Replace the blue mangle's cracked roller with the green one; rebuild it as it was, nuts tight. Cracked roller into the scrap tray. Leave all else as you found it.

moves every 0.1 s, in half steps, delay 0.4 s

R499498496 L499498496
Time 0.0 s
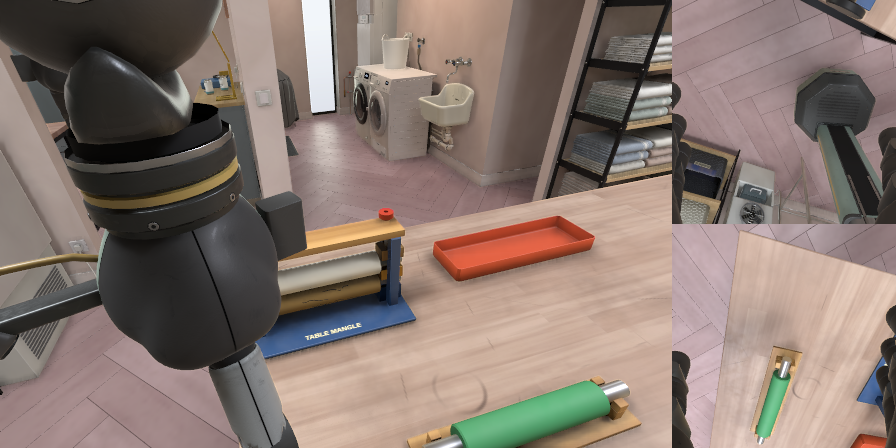C531 R483550283500600500443500582126t500425645i523574647m500574647r477574647e471464209 L410538378500600499556499417126t500576645i523426647m500426647r477426647e341458347

hold
B500501500
B500504498
B501508496
B502512494
B502517493
B503521491
B503525489
B504528487
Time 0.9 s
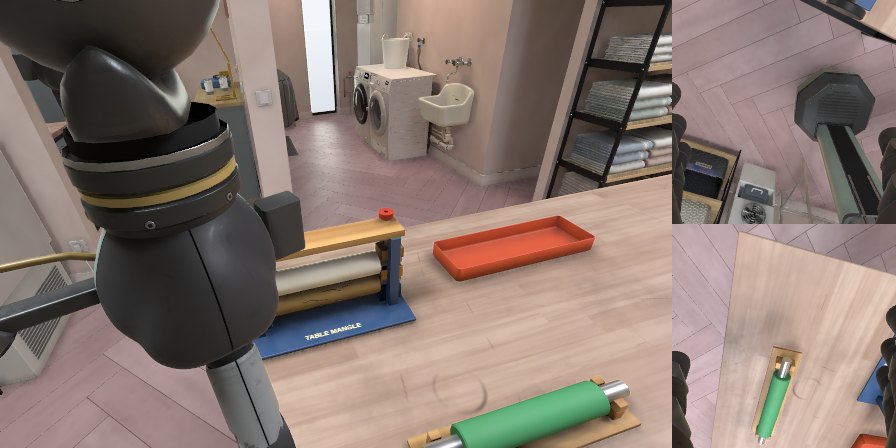C531 R482550284500600500444500583126t500425645i523574647m500574647r477574647e469464211 L410538380500600499555500416126t500576645i523426647m500426647r477426647e341458350

B504532485
B505536483
B505539482
B506542481
B507545479
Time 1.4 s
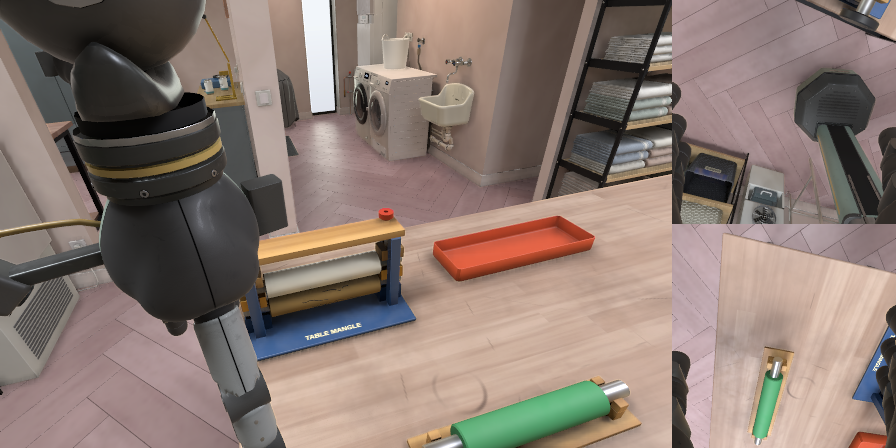C531 R479550290500600500448500585126t500425645i523574647m500574647r477574647e464464217 L411538389500600499552499414126t500576645i523426647m500426647r477426647e340458360

B507548477
B507552476
B508554475
B508556474
L499498499 B508559473
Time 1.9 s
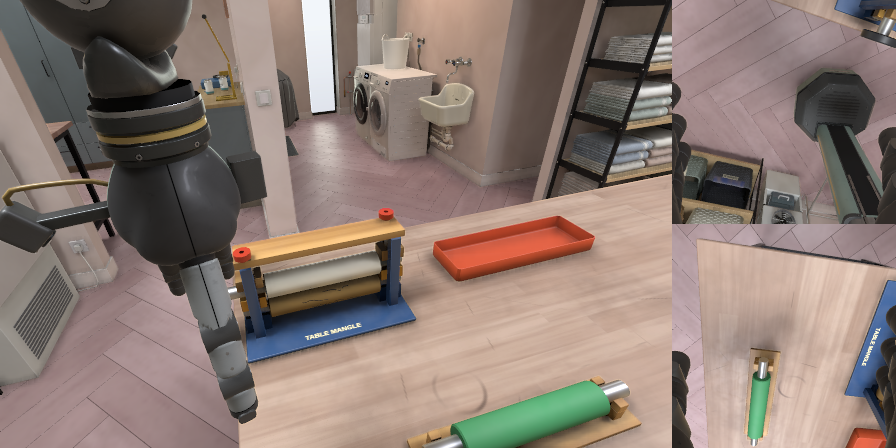C531 R473550304500600500455500589126t500425645i523574647m500574647r477574647e451464232 L414538408500600499544499410126t500576645i523426647m500426647r477426647e341458387

B509561472
B510562472
B510564471
B509564470
B510567469
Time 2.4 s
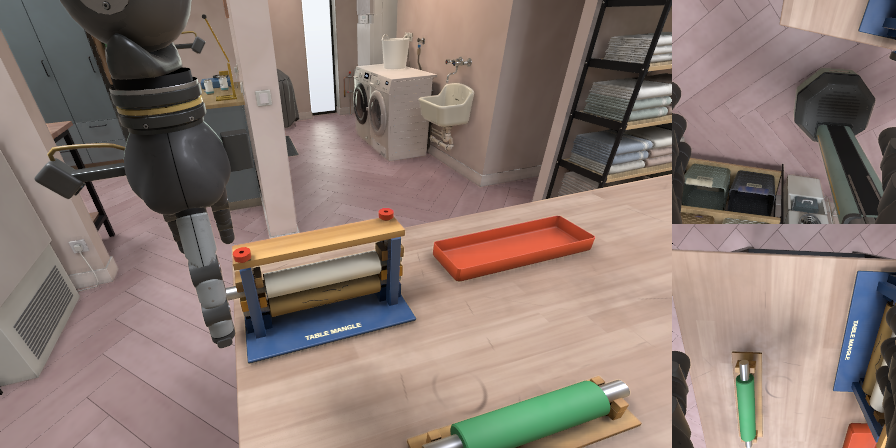C531 R467550321500600500464500593126t500425645i523574647m500574647r477574647e438464252 L418538430500600499535499406126t500576645i523426647m500426647r477426647e345458416

B510567469
B510567469
B510568468
B510568468
B510568469
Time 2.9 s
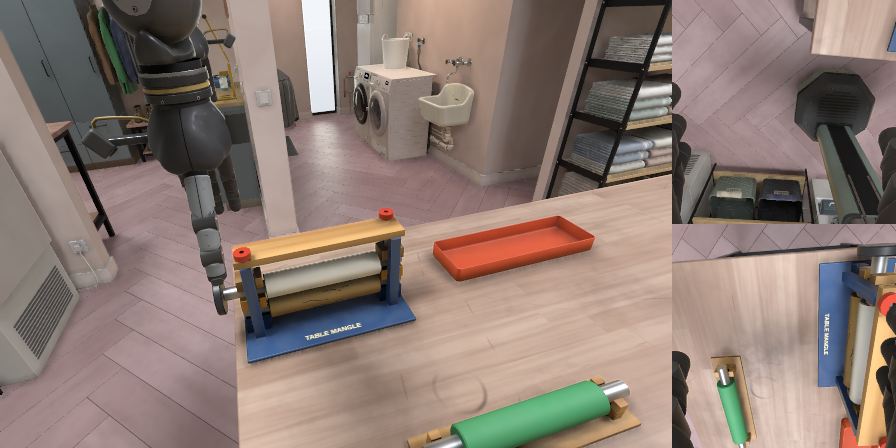C531 R462550341500600500475500597126t500425645i523574647m500574647r477574647e426464276 L427538455500600499524499403126t500576645i523426647m500426647r477426647e352458450

B510567470
B510567469
B510564470
B510564470
B509562471
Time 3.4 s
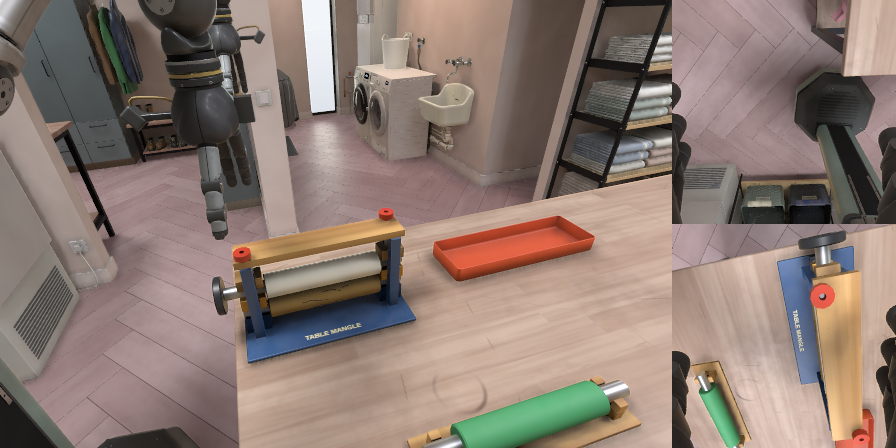C531 R460550362500600500487500599126t500425645i523574647m500574647r477574647e416464302 L439538480500600499512499401126t500576645i523426647m500426647r477426647e364458484

B509559473
B509558473
B508556474
B507553475
B507550477
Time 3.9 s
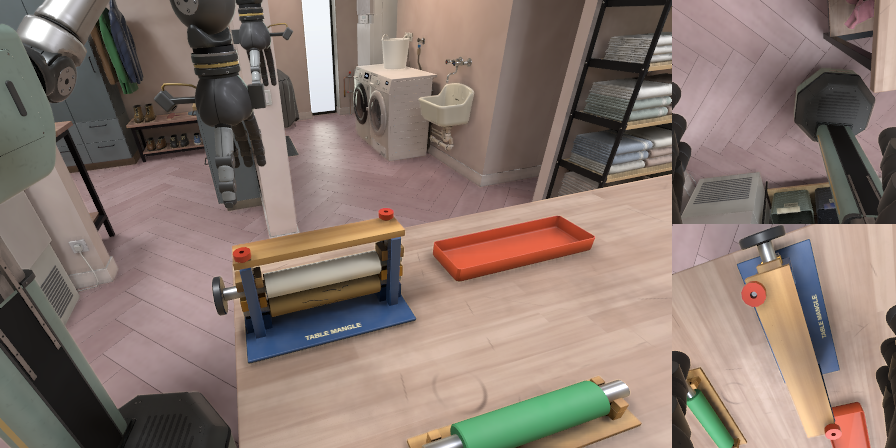C531 R461550380500600500497500600126t500425645i523574647m500574647r477574647e411464322 L452538499499600499502499400126t500576645i523426647m500426647r477426647e376458508

B507549478
B506545480
B506541481
B505538482
B505534484
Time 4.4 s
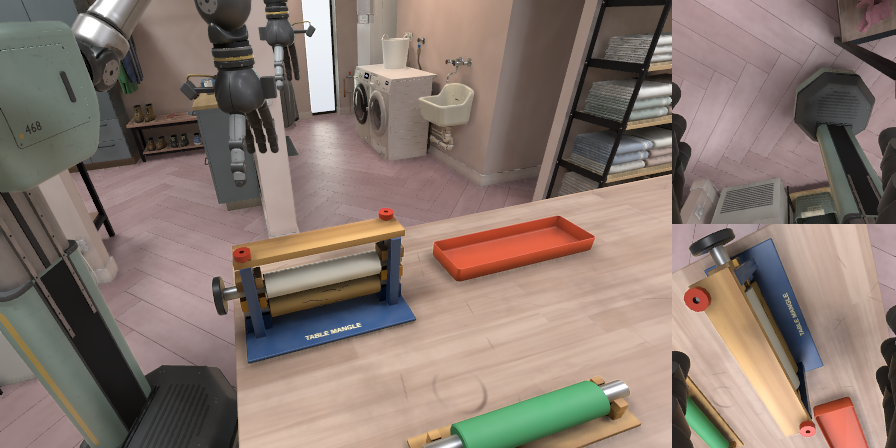C531 R463550398500600500508500600126t500425645i523574647m500574647r477574647e407464348 L466538518499600499491499400126t500576645i523426647m500426647r477426647e393458537

B504530486
B504526488
B503523489
B502519491
B501515493
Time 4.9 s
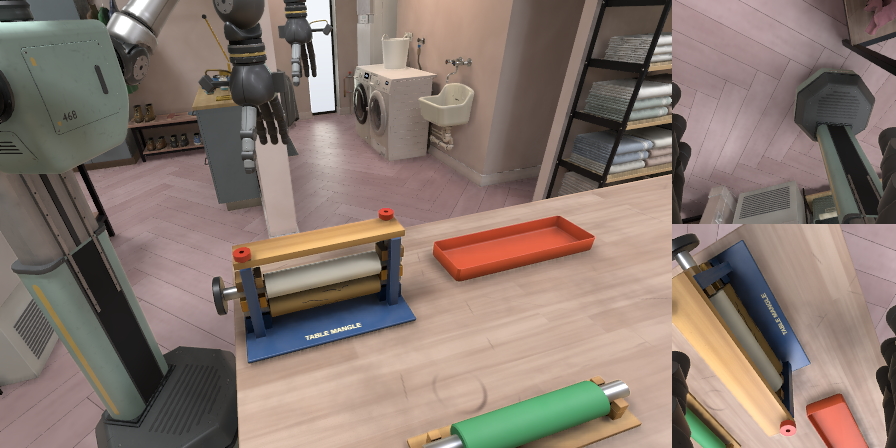C531 R465550408500600500514500599126t500425645i523574647m500574647r477574647e406464360 L475538528499600499485499401126t500576645i523426647m500426647r477426647e403458550

B501511495
B501507497
hold
B501503496
B501507488
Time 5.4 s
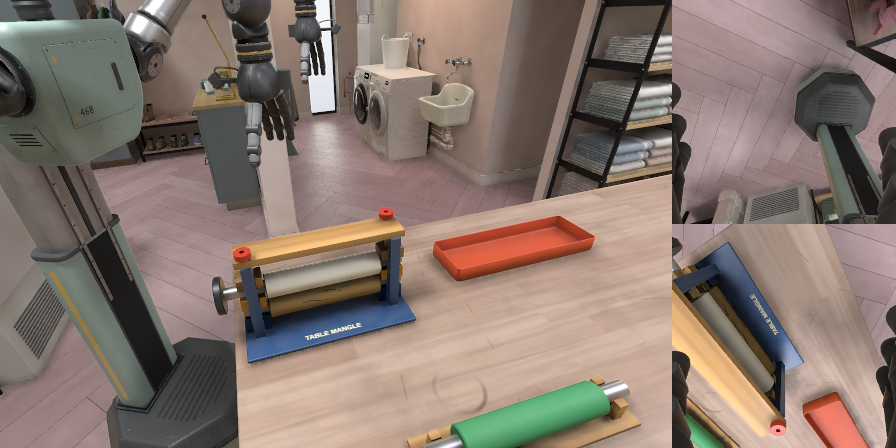C531 R466550414500600500517500599126t500425645i523574647m500574647r477574647e406464369 L481538533499600499482499402126t500576645i523426647m500426647r477426647e410458558

B502514479
B503520471
B504525463
B504530456
B506534449
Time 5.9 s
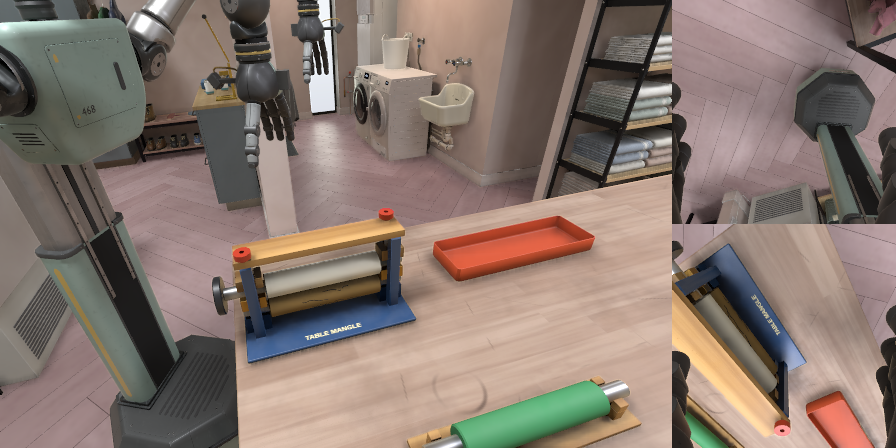C531 R465550412500600500521500598126t500425645i523574647m500574647r477574647e404464371 L485538531499600500478500402126t500576645i523426647m500426647r477426647e415458560

B507538442
B508542436
B508545432
B509548426
B510550423
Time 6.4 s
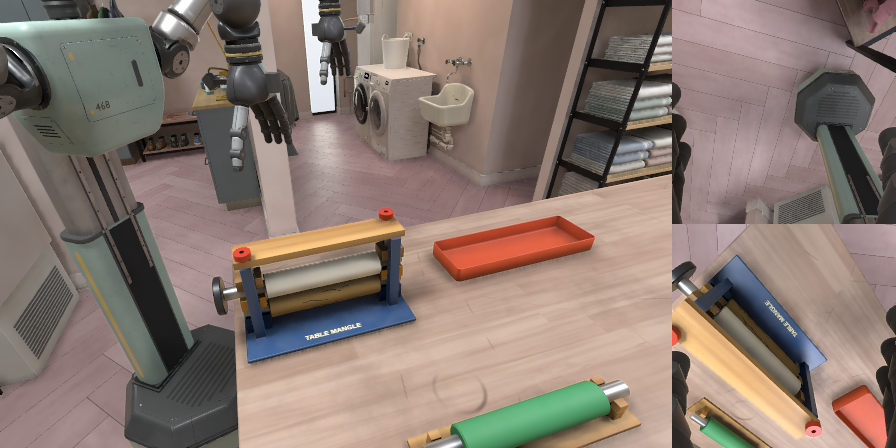C531 R462550408500600500536500593126t500425645i523574647m500574647r477574647e396464375 L499538522499600499463499407126t500576645i523426647m500426647r477426647e432458561

B510552421
B510553420
B510553420
B511554419
B510552421
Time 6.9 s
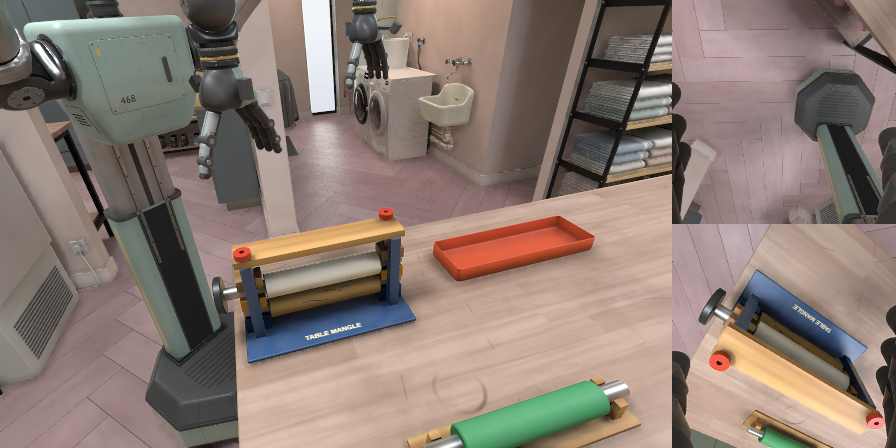C531 R453550399500600500562500578126t500425645i523574647m500574647r477574647e379464389 L523538496499600500437499423126t500576645i523426647m500426647r477426647e474458552

B510550423
B510549425
B509547428
B508544433
B507540439
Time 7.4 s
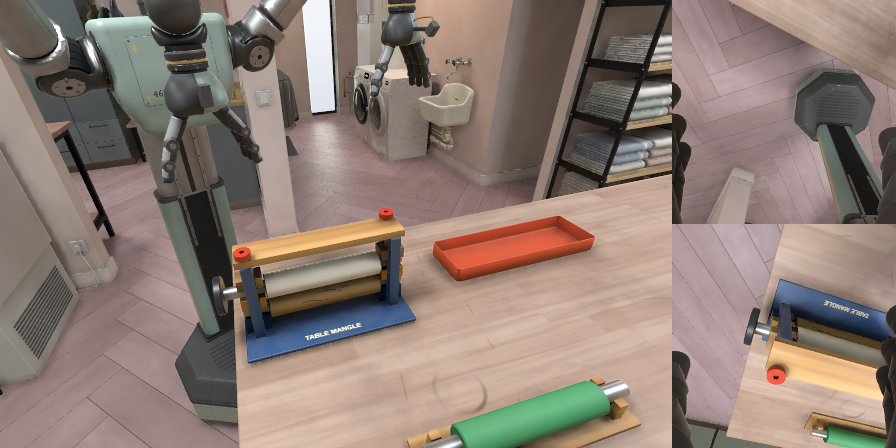C531 R442550393500600500583500556126t500425645i523574647m500574647r477574647e368464405 L538538465499600500416499445126t500576645i523426647m500426647r477426647e508458533

B506537444
B505532451
B505528458
B504523466
B503517474
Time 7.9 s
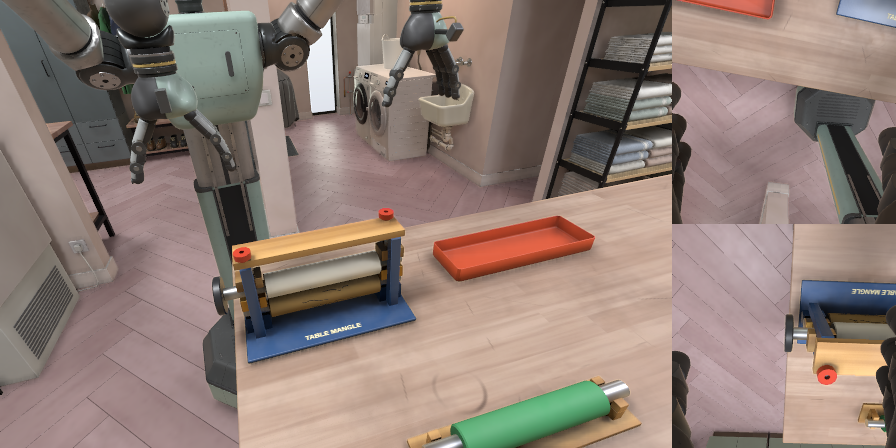C531 R432550391500600500594500533126t500425645i523574647m500574647r477574647e363464421 L543538436499600500405499468126t500576645i523426647m500426647r477426647e530458510

B501511482
B500506491
hold
hold
hold
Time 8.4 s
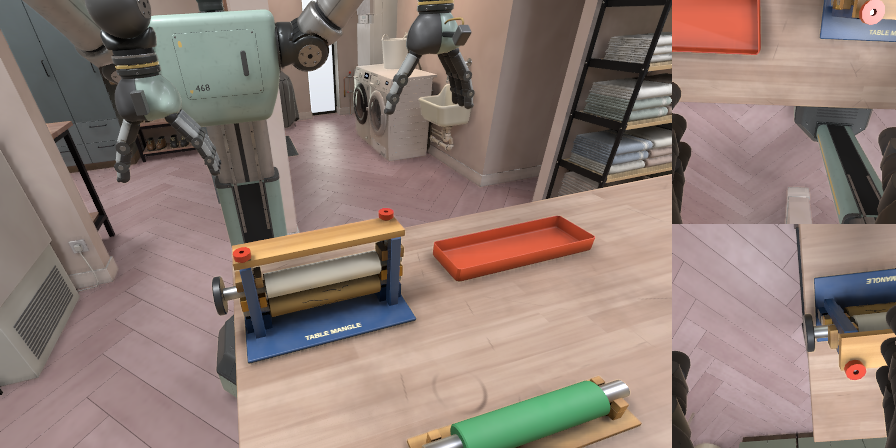C531 R427551390500600500598500522126t500425645i523574647m500574647r477574647e362464429 L543538422499600501402499479126t500576645i523426647m500426647r477426647e539458497

hold
hold
B500503497
B502512489
B504524478
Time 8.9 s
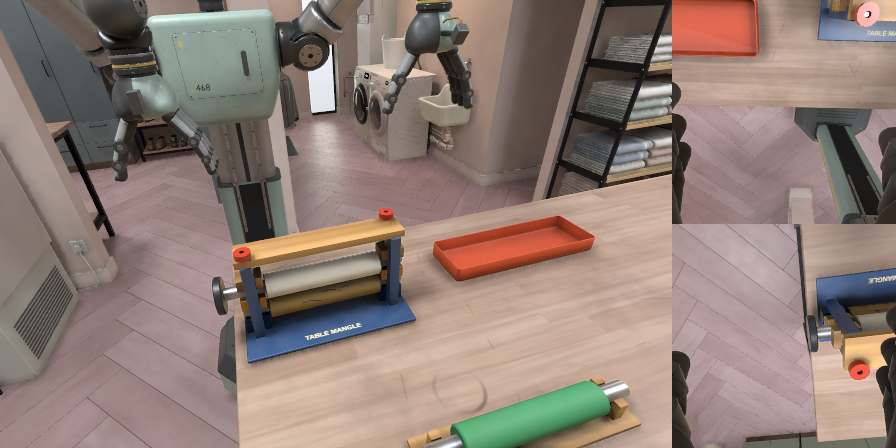C531 R426550391500600500598500521126t500425645i523574647m500574647r477574647e363464429 L542538422499600500402499480126t500576645i523426647m500426647r477426647e539458497

B507536468
B509546459
B510552454
B510555450
B511556448
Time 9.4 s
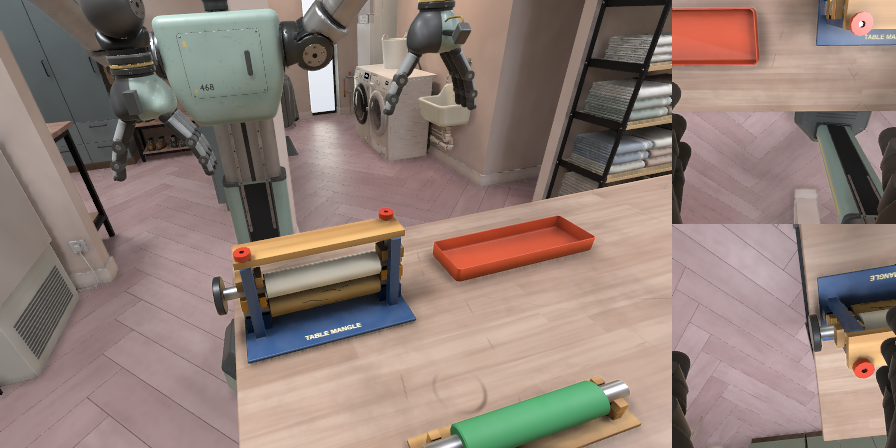C531 R425550391501600500599500517126t500425645i523574647m500574647r477574647e365464432 L542537417500600500401500484126t500576645i523426647m500426647r477426647e543458494

B511552451
B510547457
L491496503 B507539464
B505528473
B503516485
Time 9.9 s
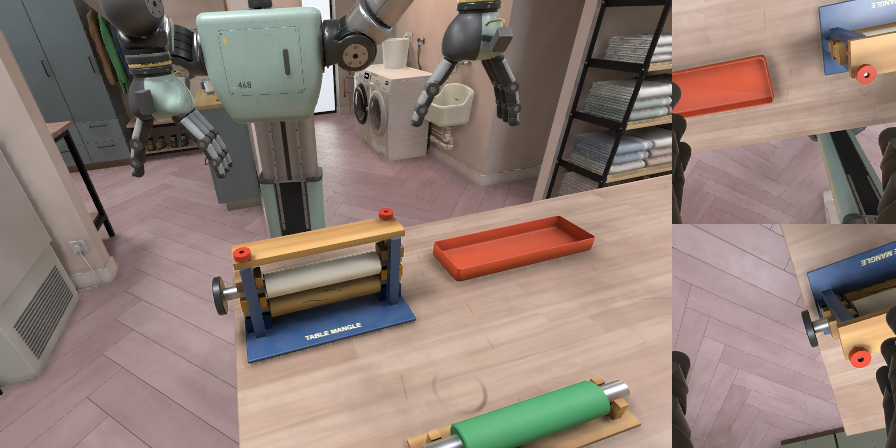C531 R433550391500600500600500497126t500425645i523574647m500574647r477574647e380464444 L552538393499600501400499504126t500576645i523426647m500426647r477426647e567458466

hold
hold
hold
hold
hold
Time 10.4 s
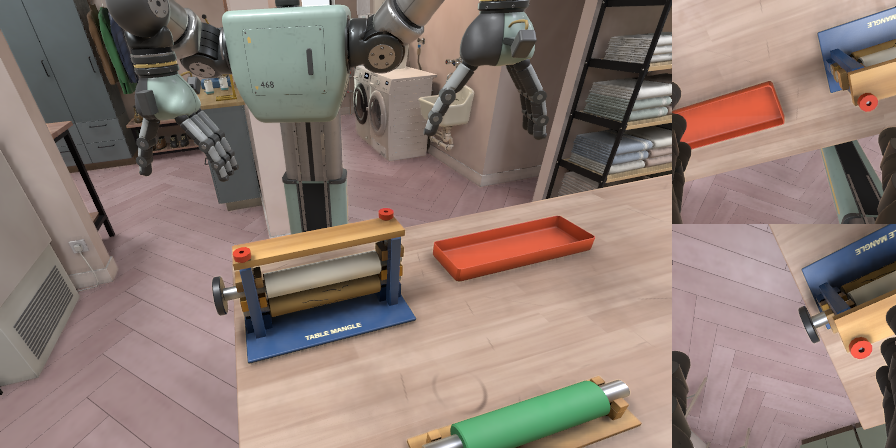C531 R434550390500600500599500488126t500425645i523574647m500574647r477574647e385464448 L554538382499600501401499513126t500576645i523426647m500426647r477426647e575458454

hold
hold
hold
hold
hold
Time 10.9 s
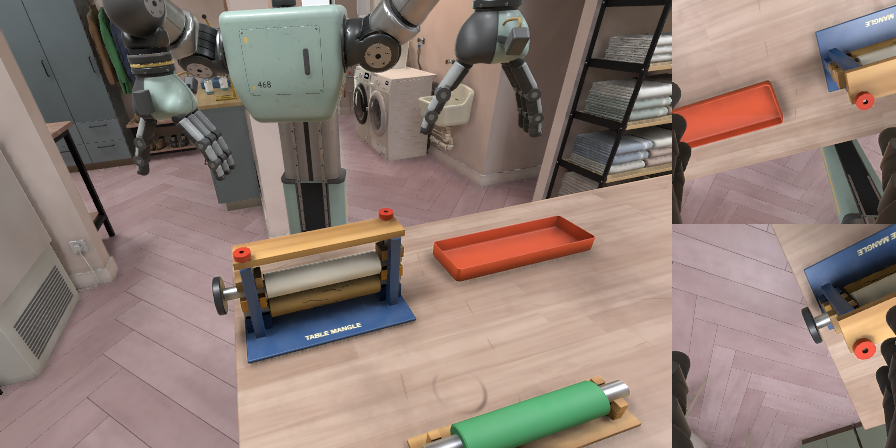C531 R434550390500600500599500488126t500425645i523574647m500574647r477574647e386464448 L553538382499600501401499513126t500576645i523426647m500426647r477426647e575458454

Li500497499r500497499
Li500488494r500488494
Li500482490r500482490
Li500481489r500481489
Li500486491r500486491
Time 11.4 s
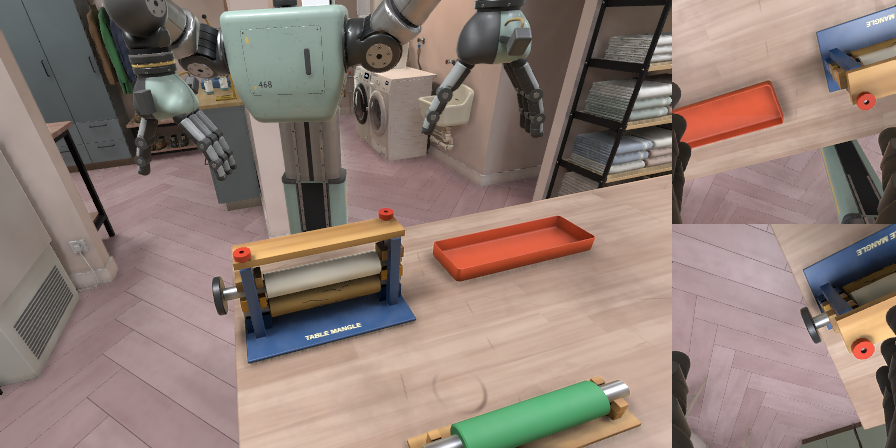C531 R433550390500600500599500488126t500425645i523574647m500574647r477574647e386464448 L553538382499600501401499513126t500576645i523425646m500426647r477425646e575458454

Li500490492r500490492
Li500492494r500492494
hold
hold
Ri500504499r500504499
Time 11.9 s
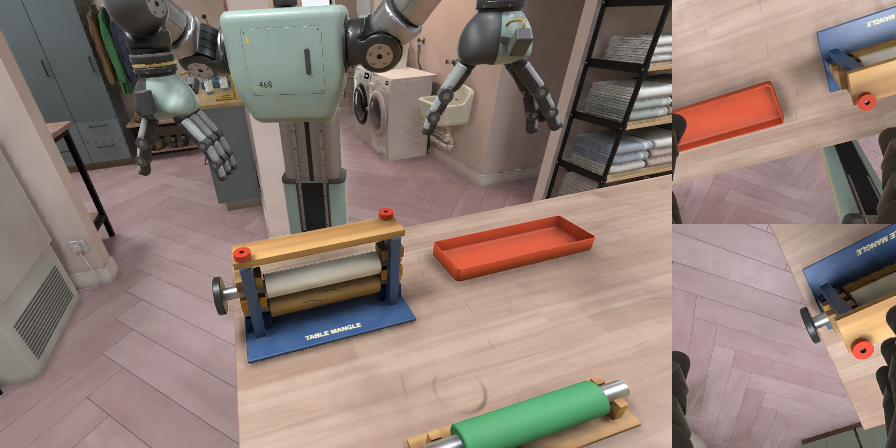C531 R434550390500600500599500488126t500425645i523574647m500574647r477574647e386464448 L553538382499600501401499513126t500576645i523403634m500426647r477403634e575458454

Ri500512494r500512494
Ri500518490r500518490
Ri500517490r500517490
Ri500514491r500514491
Ri500511492r500511492
Ri500509493r500509493
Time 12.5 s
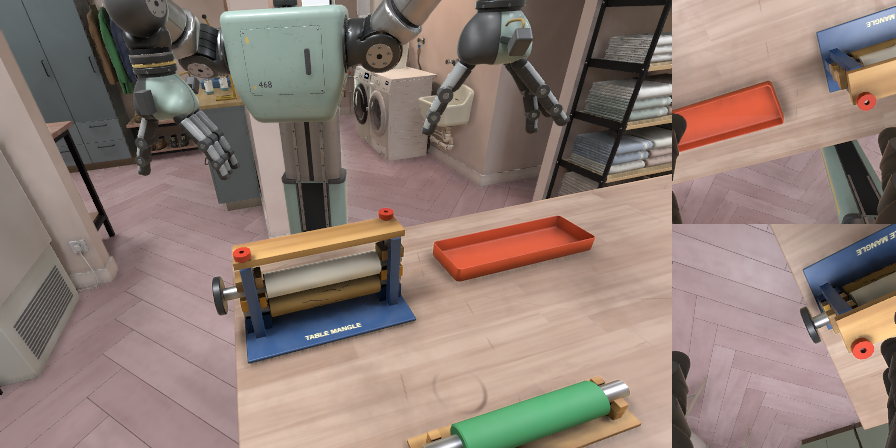C531 R434550390500600500599500488126t500425645i523581644m500574647r477581644e386464448 L553538382499600501401499513126t500576645i523397629m500426647r477397629e575458454

hold
hold
L500498503
L501498504500498500500
L505496506499496501500
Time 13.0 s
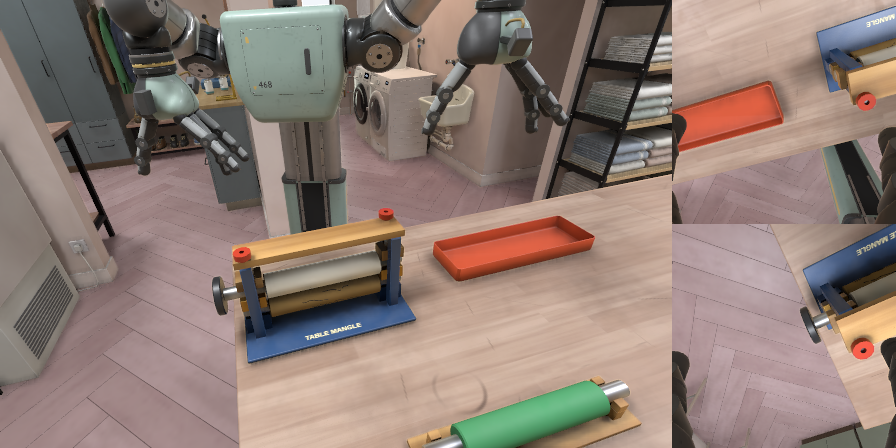C531 R434550390500600500599500488126t500424645i523603629m500574647r477603629e386464448 L553538382499600501401499513126t500576645i523397629m500426647r477397629e575458454

L512492508499494501500
L518492511499492501500
L521492514499490501500e507496513
L525490515497486503500e509494519
L529488517497484506500e515498522
L533490521497484506500e517500525
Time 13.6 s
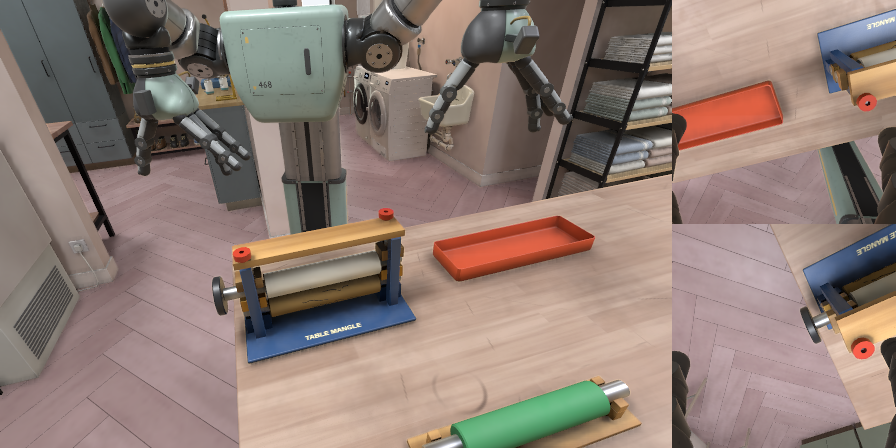C531 R434550390500600500599500488126t500424645i523603629m500574647r477603629e386464448 L556537383498600500400498509126t500576645i523397629m500426647r477397629e577459456

L536492521497482506500e519502526
L537492523497480506500e522504529
L537494525498478507500e524506532
L539496530498476510500e527508535
L538498533498476513500e530512538
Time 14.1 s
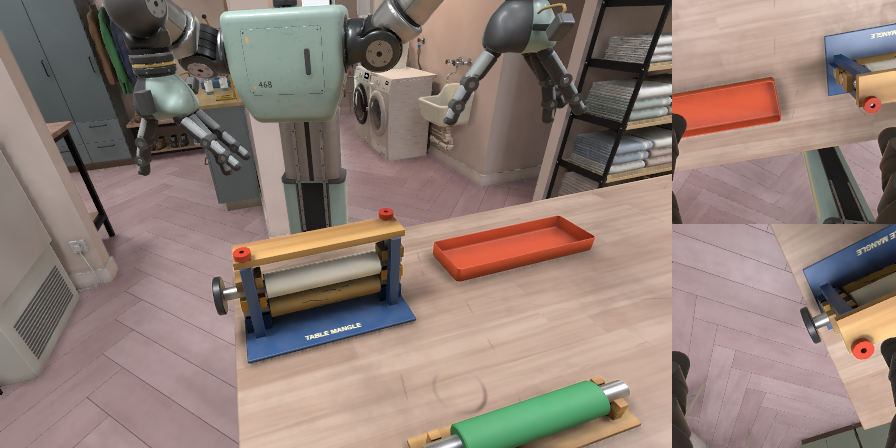C531 R434550390500600500599500488126t500424645i523603629m500574647r477603629e386464448 L564536387494600497400494495126t500576645i523397629m500426647r477397629e583458465

L537502534498476513500e531516539
L533508535499476514500e531520539
L527512535499476517500e531524539
L521516535501474518500e531528539
L517520536502474520500e531534537
